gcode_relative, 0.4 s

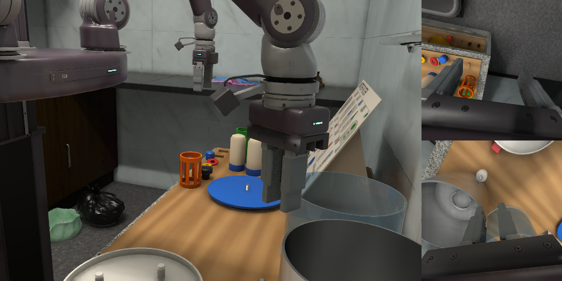R 600 -249 178, 3 0 -100, -78 63 -2, 24. L 239 500 215, 0 0 -100, 0 100 0, 94. Base. Camera 636 -704 375, -28 92 -27, 95 30 4

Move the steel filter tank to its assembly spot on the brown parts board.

T1 G91 G1 X14.2 Y-5.7 Z-8.1 A-1.0 B-1.9 C7.8 S23.6
